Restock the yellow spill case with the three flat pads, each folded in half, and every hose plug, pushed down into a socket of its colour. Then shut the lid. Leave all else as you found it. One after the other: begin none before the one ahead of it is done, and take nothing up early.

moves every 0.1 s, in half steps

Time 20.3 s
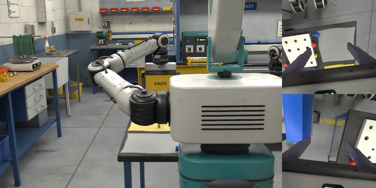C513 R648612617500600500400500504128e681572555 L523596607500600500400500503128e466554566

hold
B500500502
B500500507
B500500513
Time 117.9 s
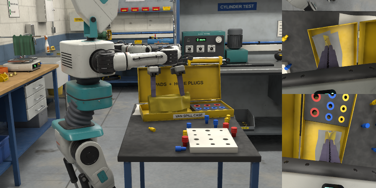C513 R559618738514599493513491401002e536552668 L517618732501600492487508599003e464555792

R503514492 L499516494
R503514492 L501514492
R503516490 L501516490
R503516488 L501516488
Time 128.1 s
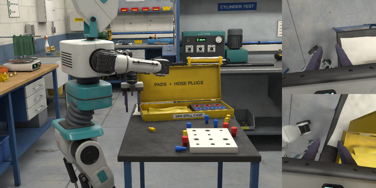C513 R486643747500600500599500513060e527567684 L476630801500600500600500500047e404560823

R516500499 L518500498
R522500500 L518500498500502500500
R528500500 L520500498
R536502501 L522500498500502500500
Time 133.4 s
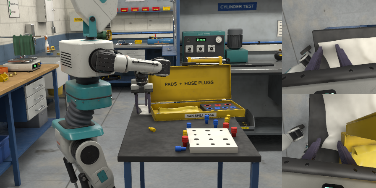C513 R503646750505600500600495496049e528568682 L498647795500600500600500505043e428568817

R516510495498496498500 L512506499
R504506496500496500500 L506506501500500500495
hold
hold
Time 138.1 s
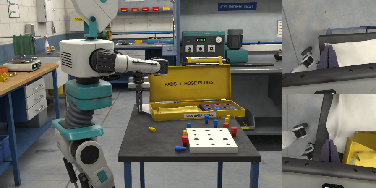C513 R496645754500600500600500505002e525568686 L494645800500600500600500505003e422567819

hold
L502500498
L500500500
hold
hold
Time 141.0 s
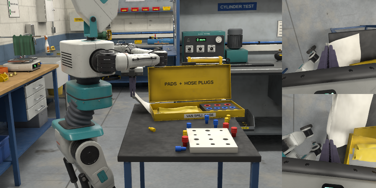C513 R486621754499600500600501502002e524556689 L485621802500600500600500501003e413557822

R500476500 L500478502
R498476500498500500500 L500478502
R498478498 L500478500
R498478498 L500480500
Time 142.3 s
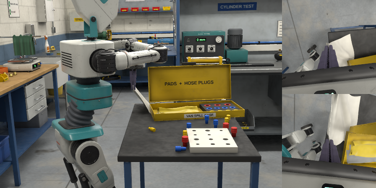C513 R487610754500600500600500502002e524551689 L486611801500600500600500501003e414554822

R502470494 L506482497
R504472494 L504482496
R506472497 L504482494
R506470497 L506482495
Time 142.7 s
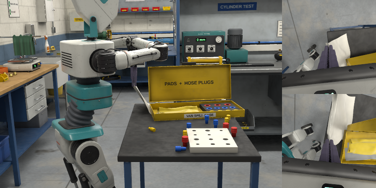C513 R488605753500600500600500502002e525548688 L487608800500600500600500501003e416552821

R506470497 L506482495
R506472495 L506482495
R504476494 L504482496
R502478496 L502484496
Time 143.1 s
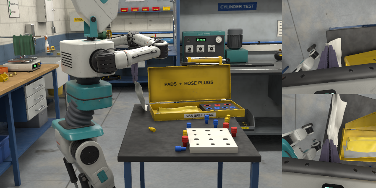C513 R490598752499600500600501502002e525545687 L489603799500600500600500501003e418551821

R504482498e501478494 L502484496
R504480496e501472492 L504482496
R504476494e499470494 L504478496
R504472496e499472492 L504476496
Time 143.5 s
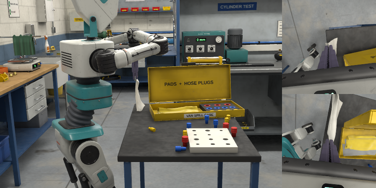C513 R491594751500600500600500502002e525539686 L490599798500600500600500501003e420549821

R504472496 L504474496
R504472494 L504474494
R506472495e499474492 L506474495
R504472494e495460490 L504476496
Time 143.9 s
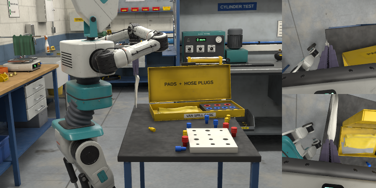C513 R492587750499600500600501502002e525534684 L491593797500600500600500501003e422547820

R504474496 L504478496e504478496
R504476496 L504480496e502474496
R504480496 L504482496e504480496
R502484498 L502486496e504484496
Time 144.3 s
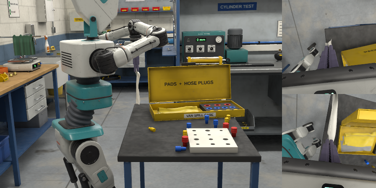C513 R493582749499600500600501502002e524529683 L492589796500600500600500501003e423542819

R500492498 L500492498
L500498500
R500500500
hold
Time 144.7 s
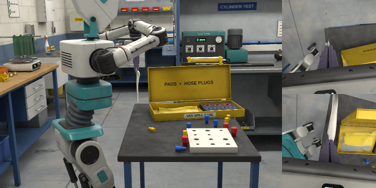C513 R493581749500600500600500502002e524529683 L492588796500600500600500501003e423541819

hold
hold
hold
hold
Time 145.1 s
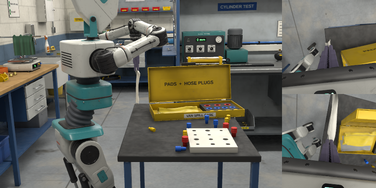C513 R493581749500600500600500502002e524529683 L492588796500600500600500501003e423541819

hold
hold
hold
hold
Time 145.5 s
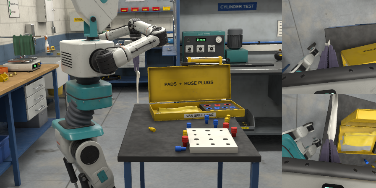C513 R493581749500600500600500502002e524529683 L492588796500600500600500501003e423541819

hold
hold
hold
hold
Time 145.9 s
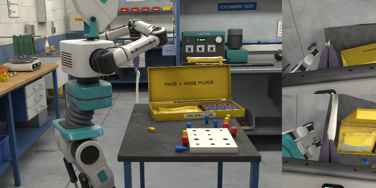C513 R493581749500600500600500502002e524529683 L492588796500600500600500501003e423541819

hold
hold
hold
hold
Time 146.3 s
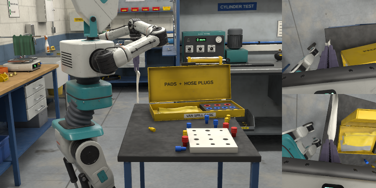C513 R493581749500600500600500502002e524529683 L492588796500600500600500501003e423541819

hold
hold
hold
hold
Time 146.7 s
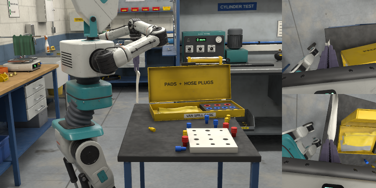C513 R493581749500600500600500502002e524529683 L492588796500600500600500501003e423541819

hold
hold
hold
hold
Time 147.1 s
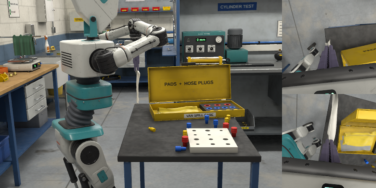C513 R493581749500600500600500502002e524529683 L492588796500600500600500501003e423541819

hold
hold
R507498485500494500500 L495492484500492500500
R517496469500486500500e517490467 L491484467500484500500e500480496
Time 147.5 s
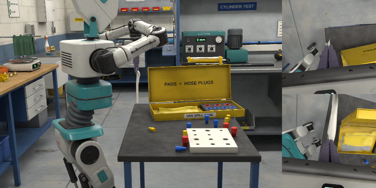C513 R493581748500600500600500504002e525529682 L491587795500600500600500504003e423541819

R521496464500482500500e517482459 L489480461500482500500e499468494
R519496463500482500500e517488461 L489482461500482500500e503474492
R517498465500482500500 L489482463500482500500e504482494
R519498465498480500500 L489484463500482502500
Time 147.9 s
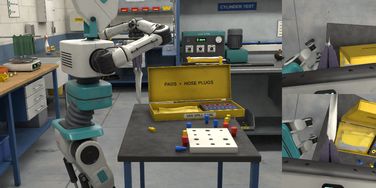C513 R498580740500600501598500518002e529527673 L489583786500600501598499518003e423535818

R529498468498476500500 L491488459500478500500
R539498471500472498500 L494494457500472498500
R544496474500468498500e514498459 L496496457500468498500
R544496476500468498500e510488459 L496498457500468498500
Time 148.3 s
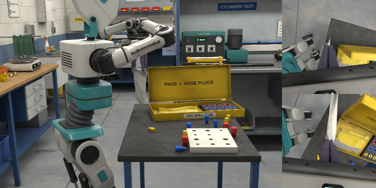C513 R505580733501600501592499538002e533528665 L487581777501600501593498538003e426533816

R542496477500470498500e509494463 L496498455500468498500
R540498479500468498500 L496498453500468498500
R540498479500468496500 L496498451500470500500
R542496481500468496500 L500498452500470498500
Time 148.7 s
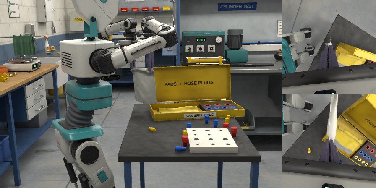C513 R514579729502600501582498557002e535528657 L487581768502600502582497557003e430529813

R549498492502468498500 L510498457500468498500
R558500501502468498500 L517498463502466498500e530476476
R562502505504466496500 L523500466502466498500e530472472
R560502507504466496500 L525500464502466496500e535478471
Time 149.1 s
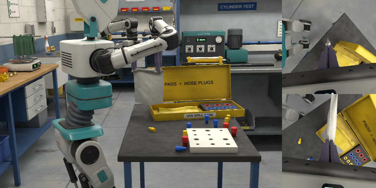C513 R527579728503600504563495577002e537531653 L490581758503600505563494577003e437524808

R558500507504466496500 L525498462504466496500
R555500509504466496500 L527500462504466496500
R553500509504466496500 L529502460502466496500
R553498513504466496500 L531500463502468498500
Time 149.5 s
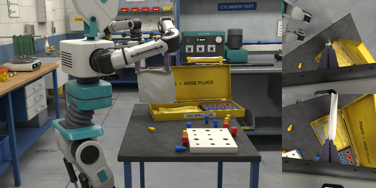C513 R539579730503600508541491591002e538534652 L496581749504600509540490591003e445520800

R548498520504470496500 L530500472504472498500
R544500526504474498500 L531500485504476498500
R540500527504476498500 L533500493502476498500
R540500529504476498500 L533500493502476498500
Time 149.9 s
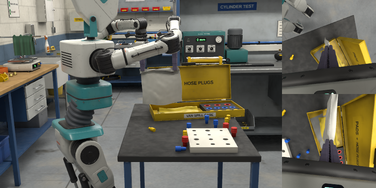C513 R549579735502599512521488597002e537535656 L503581745502599512521487597003e452518793

R542500528504478498500 L533500491504478498500
R540500527504478498500 L535500489504478498500e521490466
R538500529504476498500 L535500489502476498500
R538500529504476498500 L535500491502476498500
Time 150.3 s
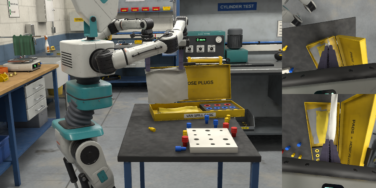C513 R558579741499599515503485599002e535536664 L511581743500599515503485599003e458517786

R538500529504476496500 L537500491504478498500
R534500527504478496500 L537500491504480498500
R521500516502488498500 L523500494502488500500
R507498507 L506500499500496500500
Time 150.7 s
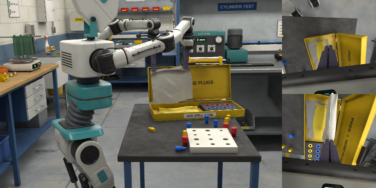C513 R565579746498599517489483598002e532535672 L518581741497598517489482598003e462518778

hold
L500500500500500498500
R500500500500498500500
hold
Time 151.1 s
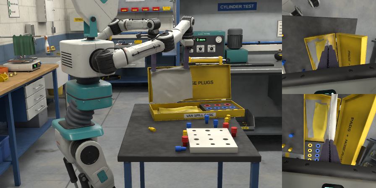C513 R565579746498599517488483598002e532535672 L518581741498598517488483598003e462518779

B502500500
B512500500
B525500500
B530500500
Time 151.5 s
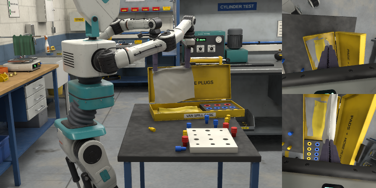C513 R569578749499599517488483598002e536535675 L522580743499598518488482598003e467517781

B523500500
hold
R492494495502500498500
hold
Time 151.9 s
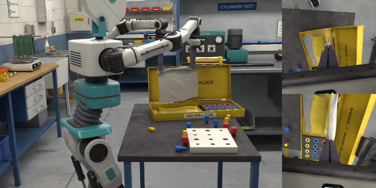C513 R575579752498599517488483598002e542535678 L527581747498598517489483598003e472518784

hold
hold
hold
hold
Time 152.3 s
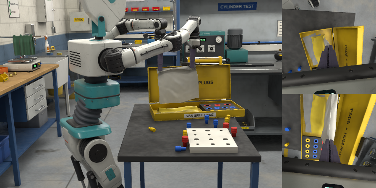C513 R574579752498598517488483598002e542535677 L527581747498598517489483598003e472518784

hold
L500500500
hold
L500500500
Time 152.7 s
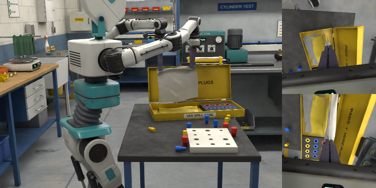C513 R574579752498598517488483598002e542535677 L527581747498598517489483598003e472518784

hold
hold
hold
hold
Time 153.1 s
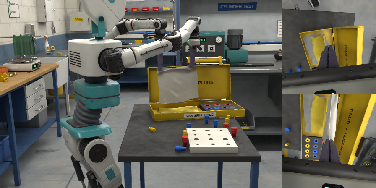C513 R574579752498598517488483598002e542535677 L527581747498598517489483598003e472518784

hold
hold
hold
hold
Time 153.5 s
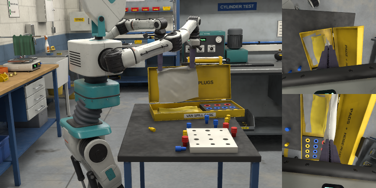C513 R574579752498598517488483598002e542535677 L527581747498598517489483598003e472518784

hold
R497510512502500500500 L499510512502500500500
R496522526504500500500 L498522524504500500500
R495528530504500500500 L497528530504500500500
